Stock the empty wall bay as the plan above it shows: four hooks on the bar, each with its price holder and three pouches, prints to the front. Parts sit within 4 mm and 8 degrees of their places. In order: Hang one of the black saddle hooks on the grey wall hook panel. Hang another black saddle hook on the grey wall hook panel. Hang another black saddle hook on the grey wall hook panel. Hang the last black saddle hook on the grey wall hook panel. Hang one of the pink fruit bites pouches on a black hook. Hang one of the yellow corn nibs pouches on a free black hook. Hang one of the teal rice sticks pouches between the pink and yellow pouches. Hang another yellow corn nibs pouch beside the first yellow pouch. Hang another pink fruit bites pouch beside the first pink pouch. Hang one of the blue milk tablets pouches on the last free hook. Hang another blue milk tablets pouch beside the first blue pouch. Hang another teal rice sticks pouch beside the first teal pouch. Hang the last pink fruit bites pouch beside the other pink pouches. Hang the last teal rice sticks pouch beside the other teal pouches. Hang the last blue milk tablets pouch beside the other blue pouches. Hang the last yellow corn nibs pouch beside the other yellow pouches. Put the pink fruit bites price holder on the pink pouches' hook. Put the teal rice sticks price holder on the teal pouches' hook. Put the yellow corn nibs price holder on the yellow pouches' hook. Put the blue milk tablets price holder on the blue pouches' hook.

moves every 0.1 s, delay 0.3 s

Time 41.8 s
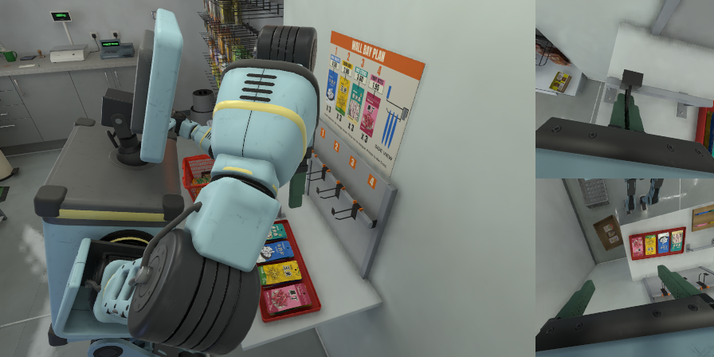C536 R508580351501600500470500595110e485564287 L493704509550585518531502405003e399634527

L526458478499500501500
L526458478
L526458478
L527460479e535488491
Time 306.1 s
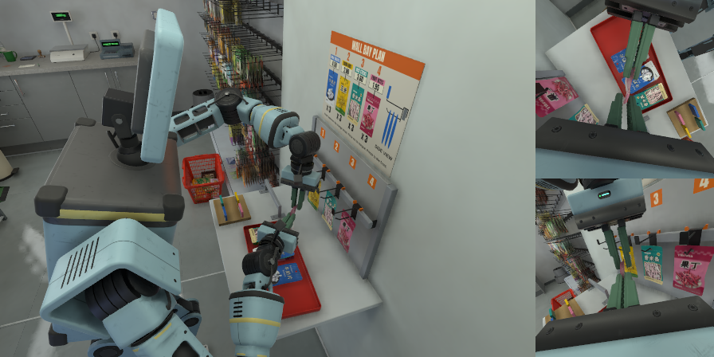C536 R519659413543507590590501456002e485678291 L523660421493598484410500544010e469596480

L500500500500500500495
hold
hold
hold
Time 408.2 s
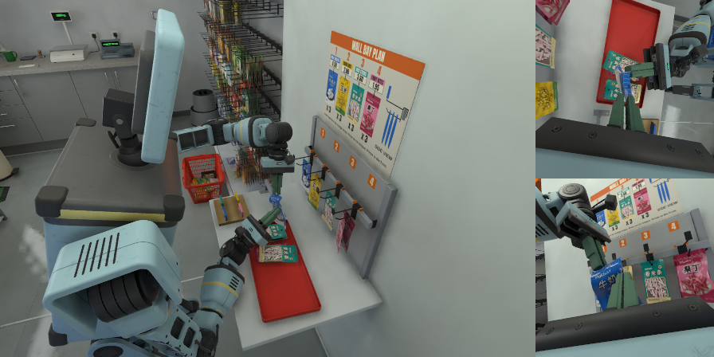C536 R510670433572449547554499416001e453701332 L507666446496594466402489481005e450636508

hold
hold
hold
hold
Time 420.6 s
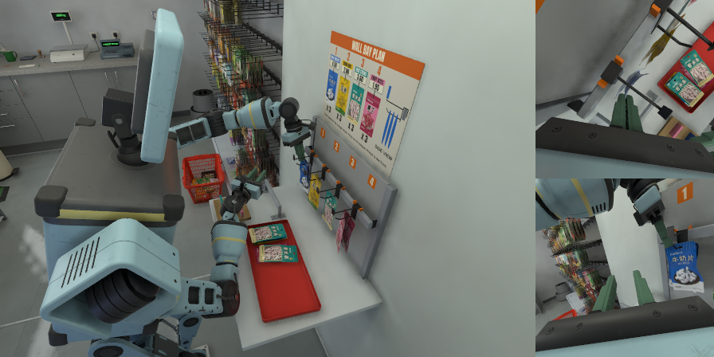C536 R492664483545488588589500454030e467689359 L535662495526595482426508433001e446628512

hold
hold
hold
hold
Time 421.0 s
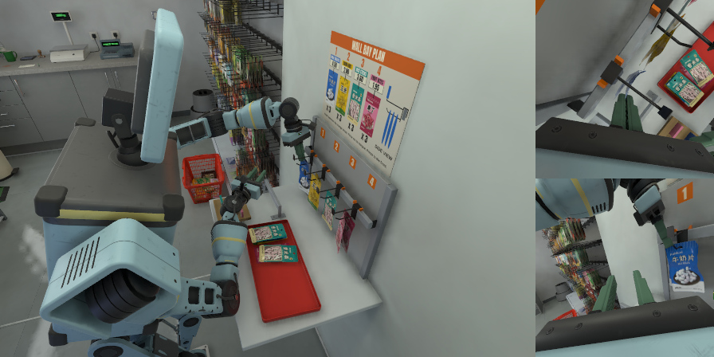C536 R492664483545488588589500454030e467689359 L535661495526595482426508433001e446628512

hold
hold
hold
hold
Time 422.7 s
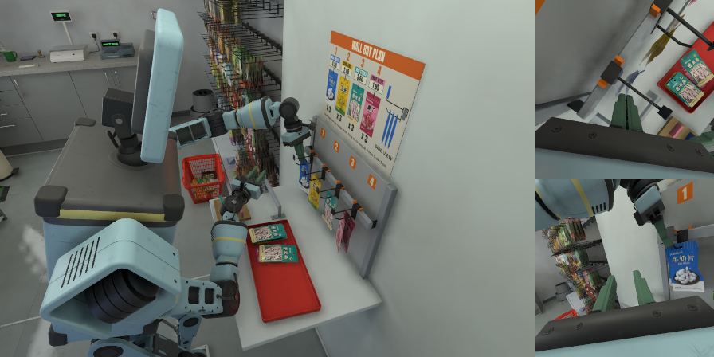C536 R492664483545488588589500454030e467689359 L535662495526595482426508433001e446628512

hold
hold
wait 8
R504503490496500507495
R507507479492500515500 L500500500500500500510
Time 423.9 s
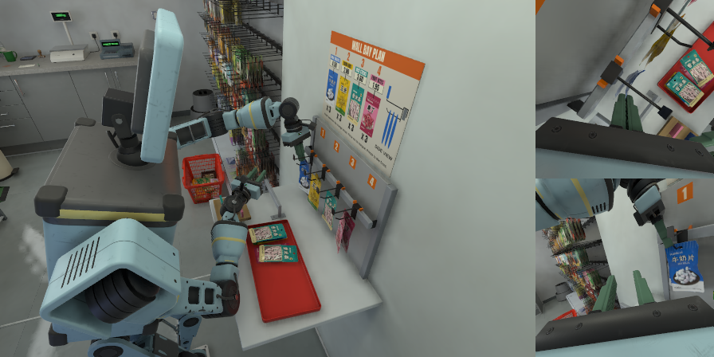C536 R492664483545488588589500454030e467689359 L535662495526595482426508433001e446628512

R511513467488501523500e534492476 L500500499500500500507
R512518459484503529500 L499500498500500500504
R513523453481505534500 L498500498
R513527448478508538500 L498500499500500500509
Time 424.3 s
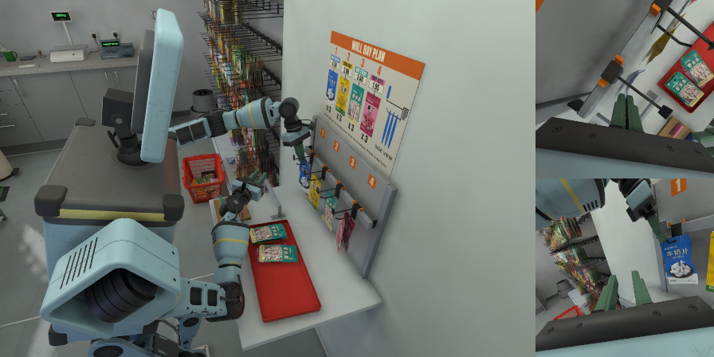C536 R494665479546498589589507454025e472688356 L534661495526595482426508433007e446628512

R514531445476512539500e510496491 L498501498
R515533445474516537500e505497499 L497501498
R516537446473519535500e503497505 L497498499
R517538447472522533500e503495508 L497493501
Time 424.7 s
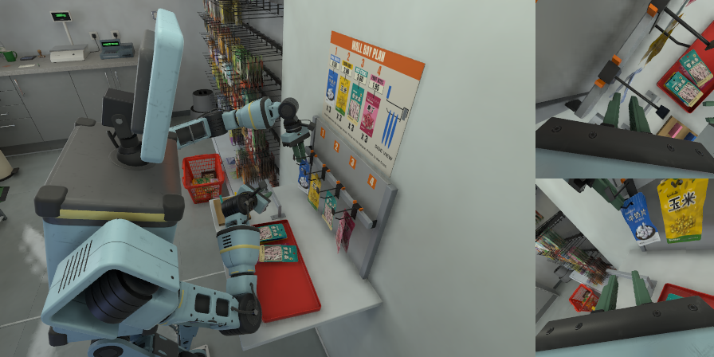C536 R499675459542543580575533443025e483685346 L534662494526595482426508433017e446628512

R517540449471524530500e503494510 L497487502
R516540452470524526500e510489509 L495482503
R513535460473521521500e518484503 L495483503
R511525471480516514500e521482499 L496486503
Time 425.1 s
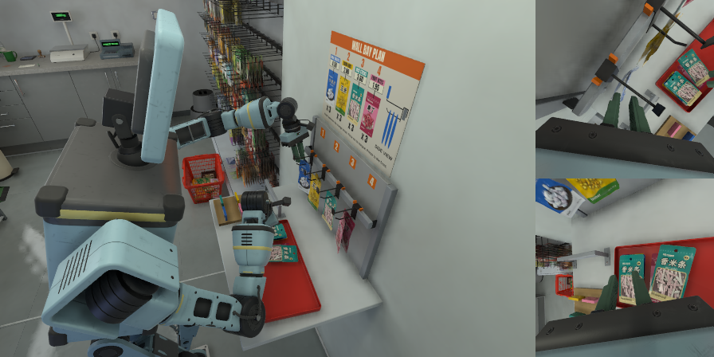C536 R506691436524586545537535414025e484684346 L533661494526595482426508433017e445628513

R507514483488510507500e514487498 L498491502
R503506493e506494499
hold
R500500500500500500500
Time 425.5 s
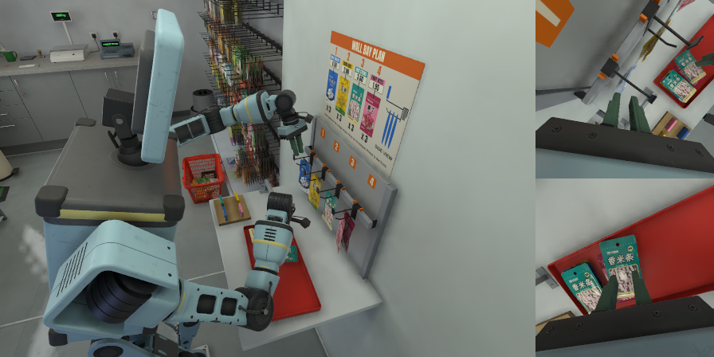C536 R512705419502600505502505400025e491678347 L531653495526595482426508433017e444625514

hold
hold
hold
hold
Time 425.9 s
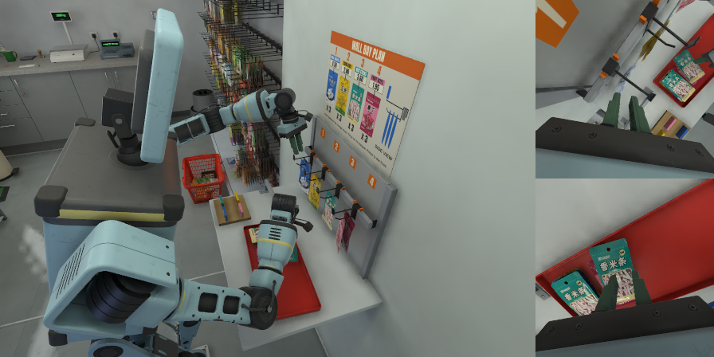C536 R513706418500600500499500400025e492677347 L531653495526595482426508433017e444625514

hold
hold
hold
hold
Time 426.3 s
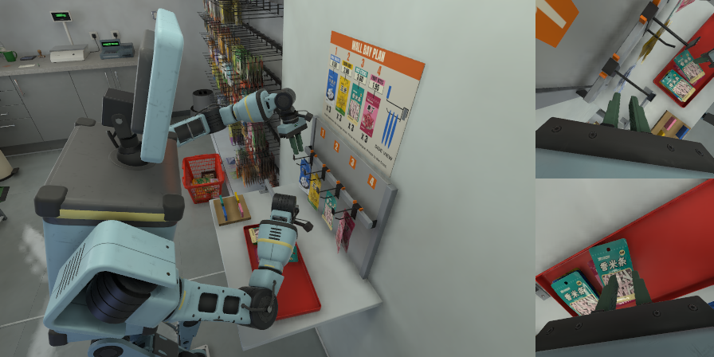C536 R513706418500600500499500400025e492677347 L531653495526595482426508433017e444625514

hold
hold
hold
hold
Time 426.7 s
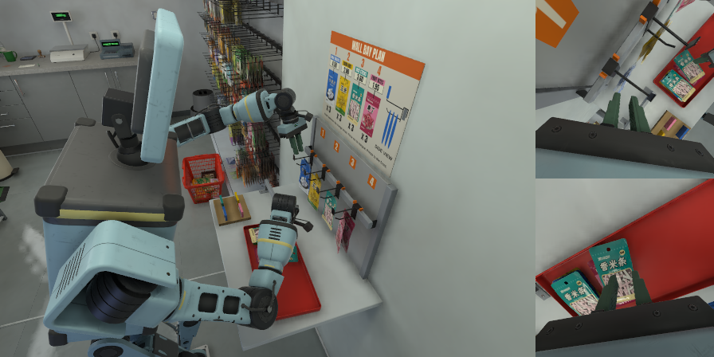C536 R513706418500600500499500400025e492677347 L531653495526595482426508433017e444625514

hold
R501506499
R501512497499499500500e503500494
R501516496499498500500e506498490
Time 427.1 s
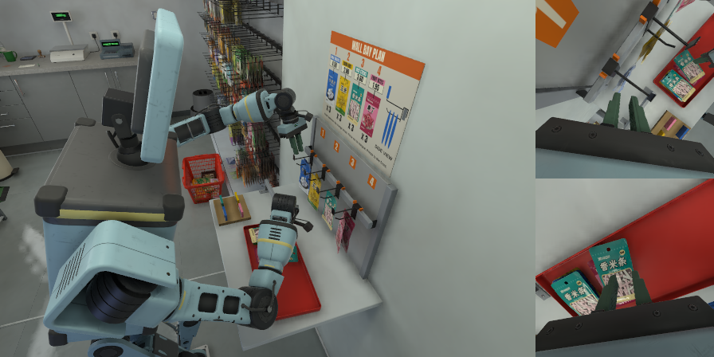C536 R513706418500600500499500400025e492677347 L531653495526595482426508433017e444625514

R501516497500498500500e507496489
R501515497e506497491
R500511497e504498493
R500506495
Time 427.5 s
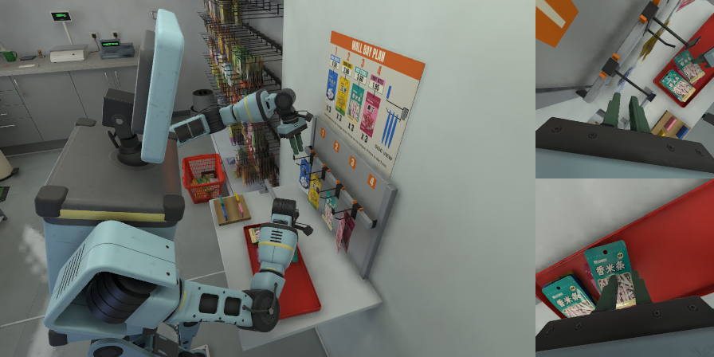C536 R513712417500600500501500400025e493677345 L531653495526595482426508433017e444625514

R500503492
R499504489
R500503487
R500503488
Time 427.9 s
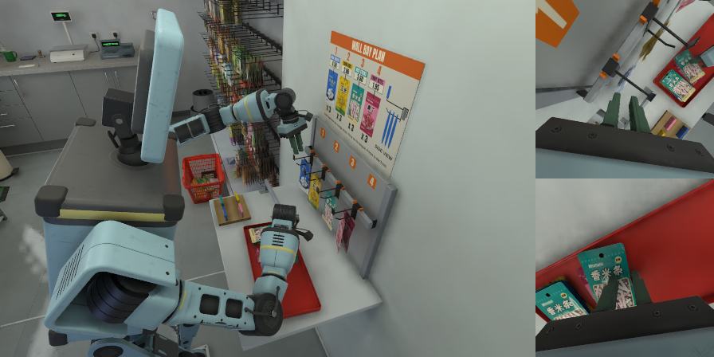C536 R513715415500600500501500400025e495676341 L531653496526595482426508433017e444625514

R500504487
R500505488
R501503489
R500503491
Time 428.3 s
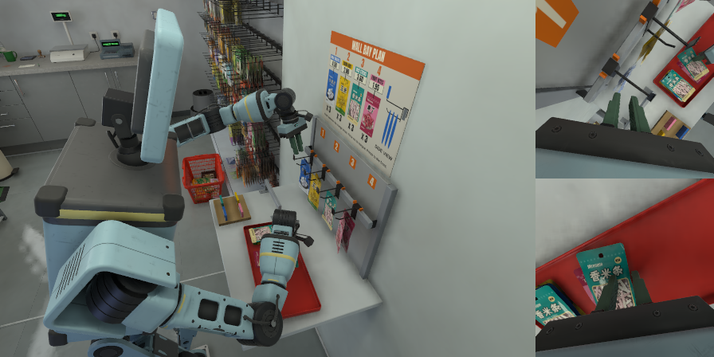C536 R513717410500600500501500400025e495677336 L531653495526595482426508433017e444625514

R500503494
R500503497
hold
hold
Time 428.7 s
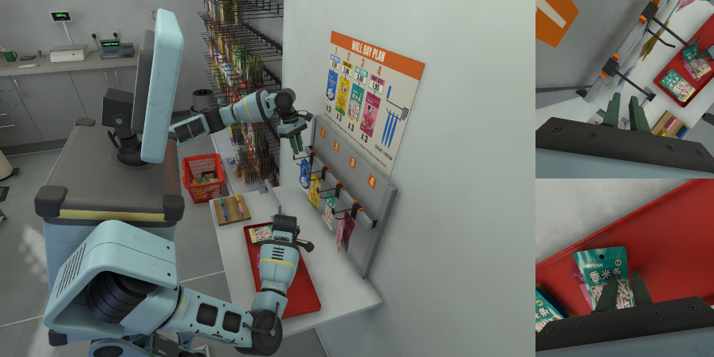C536 R513718405500600500501500400025e495678332 L531653495526595482426508433017e444625514

hold
hold
hold
hold
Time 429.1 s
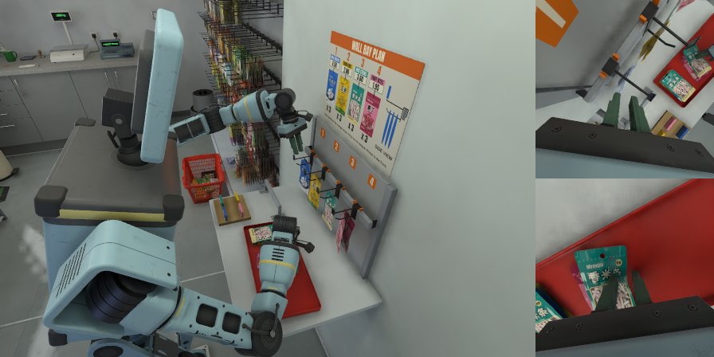C536 R513718405500600500501500400025e495678331 L531653495526595482426508433017e444625514

hold
hold
R500501499
R500499499
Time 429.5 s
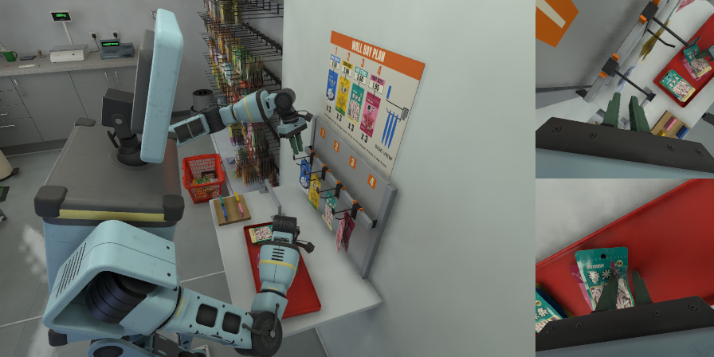C536 R513718405500600500501500400025e495678331 L531653495526595482426508433017e444625514

R500496500
R500492500e507493500
R500485501e513487498
R501480501e515483498
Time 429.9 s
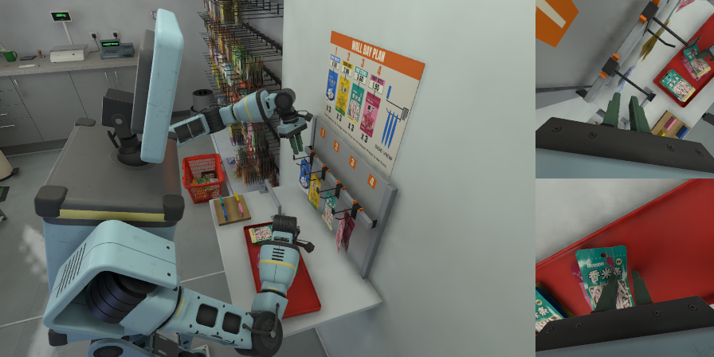C536 R513717405500600500501500400025e495678331 L531653495526595482426508433017e444625514

R500482500e512485498
R500487500e509489499
R500494500
R500497500
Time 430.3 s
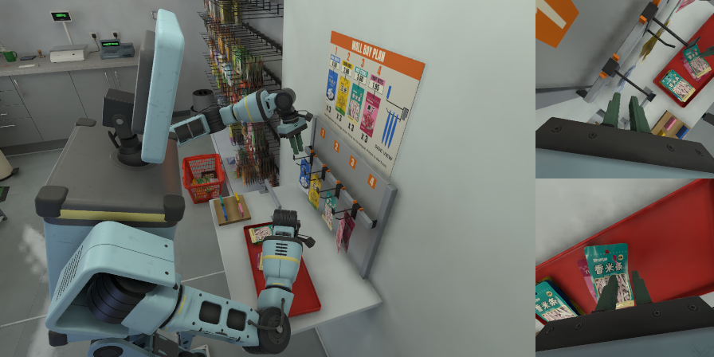C536 R513712405500600500501500400025e499674331 L531653495526595482426508433017e444625514

hold
hold
hold
hold
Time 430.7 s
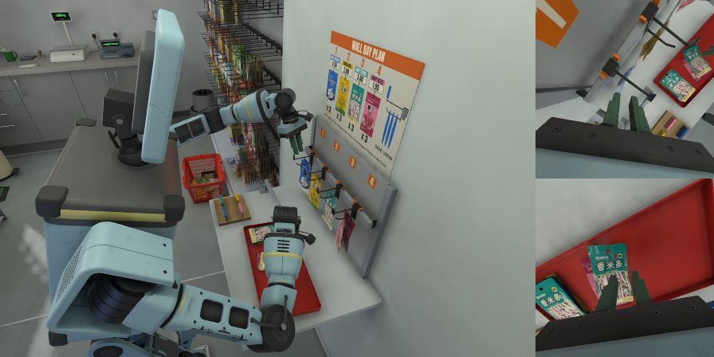C536 R513708405500600500501500400025e502671330 L531653495526595482426508433017e444625514

hold
hold
hold
hold
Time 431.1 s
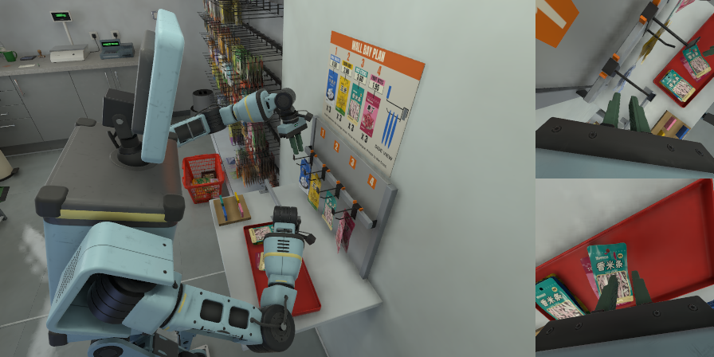C536 R513708405500600500501500400025e502671330 L531653495526595482426508433017e444625514

hold
hold
hold
hold
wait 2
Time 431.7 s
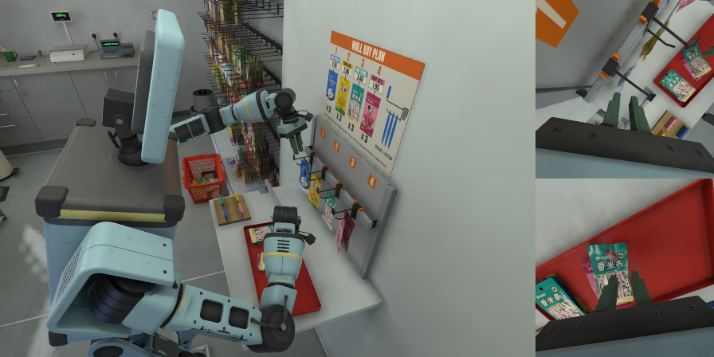C536 R513708405500600500501500400025e502671330 L531653495526595482426508433017e444625514

hold
R502501500500501497475 L495493499
R504503500500502494500e504495496 L489485498e493492505
R505505499500504489500e506491495 L479478493499502500500e487490509
R507506498499506485500e504495496 L470479485499504501483
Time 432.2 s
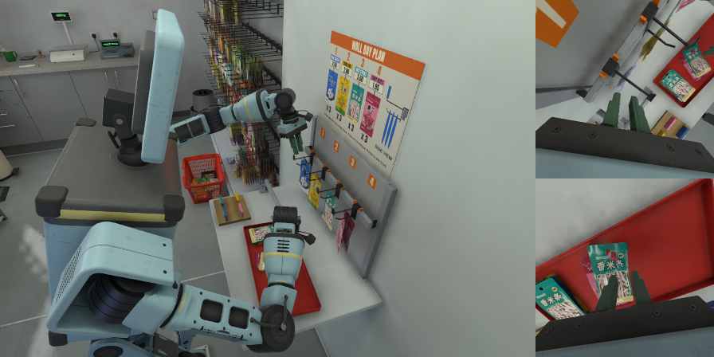C536 R513708405501600500501500400025e502671330 L530653495526595482426508433017e444625514

R507506498499506484500 L464488474498507501500
R507507498499506484500 L462500463498510501500
R506508499499505488500 L467510455497511502500
R504509499499503493500 L475517451497511502500
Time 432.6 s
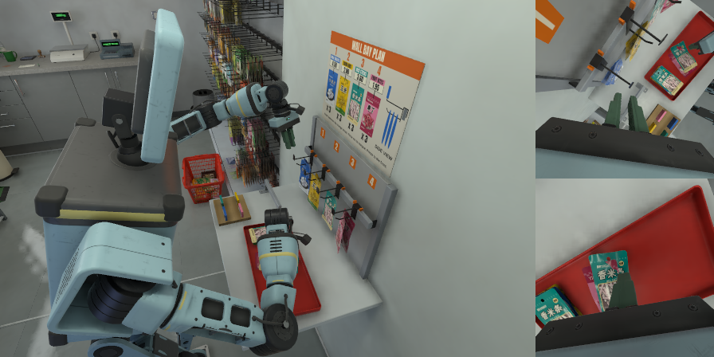C536 R516710404518598498494499400000e503669329 L520644491525595480423507436006e439622517

R502508499499501496500 L484523448497511502500
R500506500 L491527447497510501500e511513493
R500503500 L496531449497509501500e515514490
L500534452497509501500
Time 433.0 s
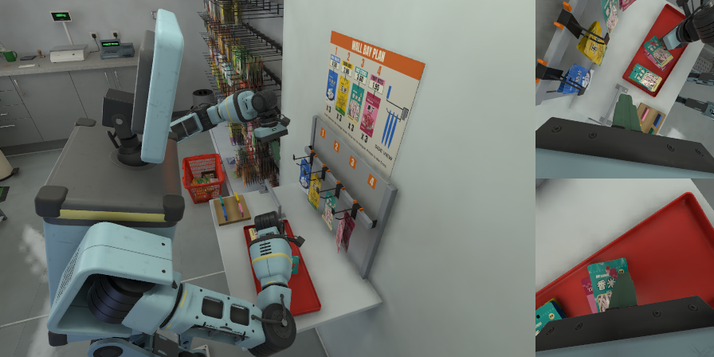C536 R518714404533594496488500401000e502670329 L508649471520594474414504449000e434626519

L504537455496509500500
L508539457497508500500
L510541461497508500500
L511544464497508500500
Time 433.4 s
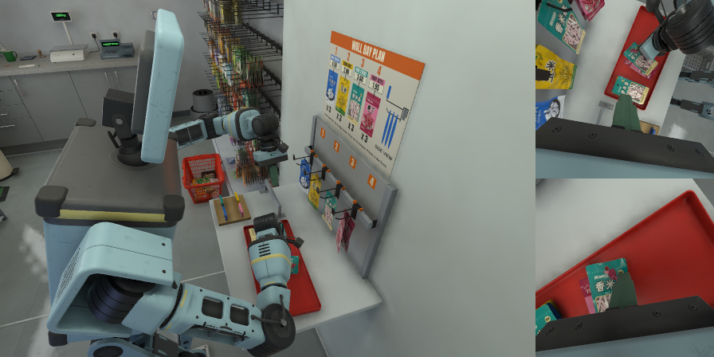C536 R518715404534594496488500401000e502671329 L507662450515593467408501461000e441632515

L513546468497507499500
L514548471497507499500e513523478
L515550476497507499500e511522478
L516550480497506499500e509522477
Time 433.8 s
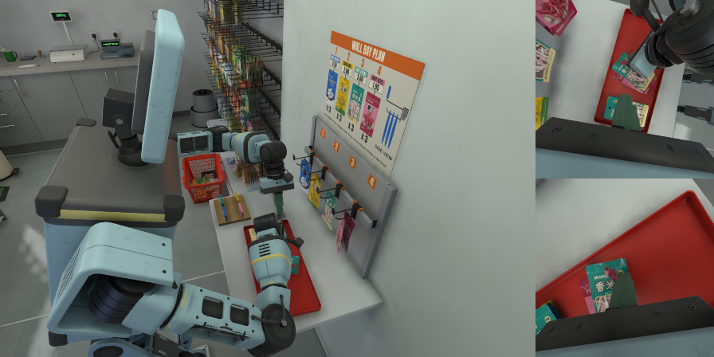C536 R518715404534594496488500401000e502671329 L511681433510592461404499473000e449643506

L515549485498506499500
L513544490498505499500
L508536495
L504526499500501499500
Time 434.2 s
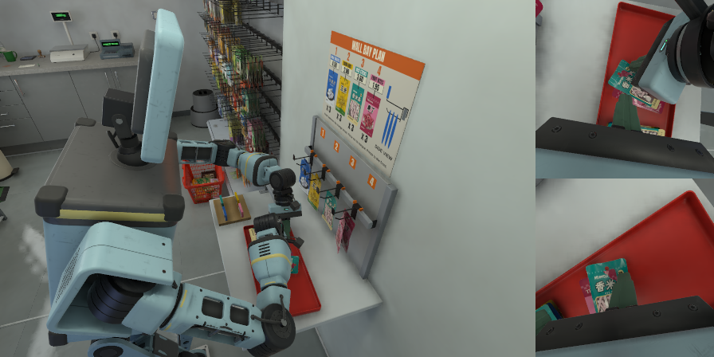C536 R518715404534594496488500401000e502670329 L517699424507590457402499481000e454653496

L502516501
L500510501
L500505501
hold
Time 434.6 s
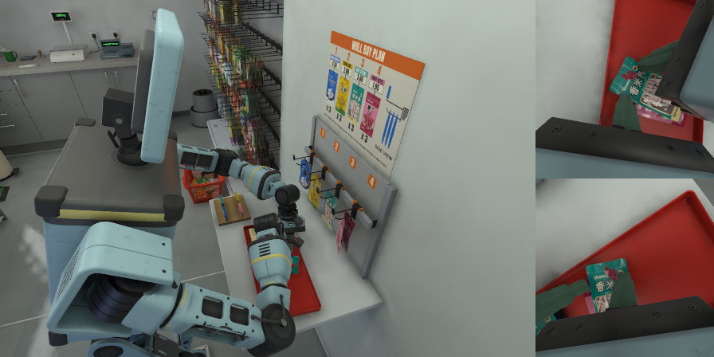C536 R518715404534594496488500401000e502670329 L520715421506589455401499486000e455660490

hold
hold
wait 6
L500502500
L500505500
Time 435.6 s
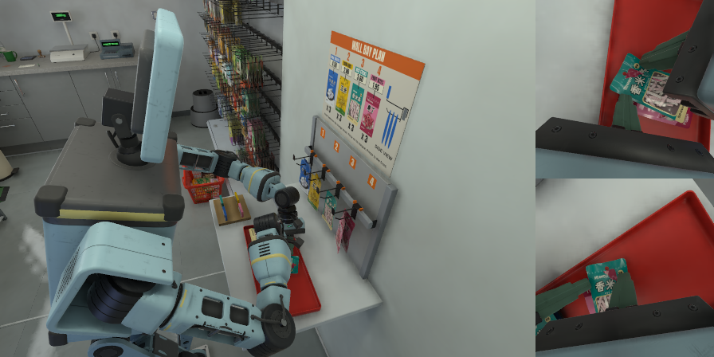C536 R518715404534594496488500401000e502670329 L520718421506589455401500486000e455661489

L500506499
L500506500
hold
L501505500
L500504501
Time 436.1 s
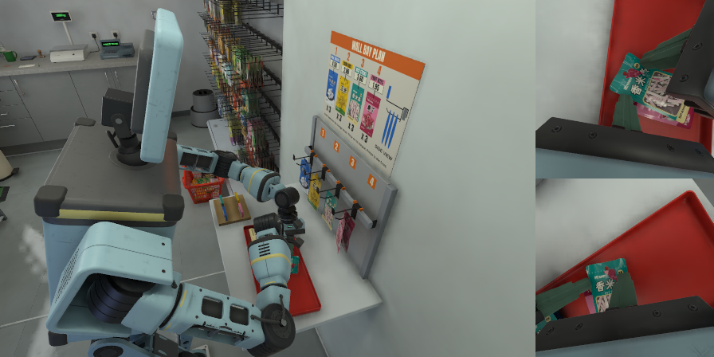C536 R518715404534594496488500401000e502670329 L520719421506589455401500486000e454661489

L500503501
hold
hold
hold
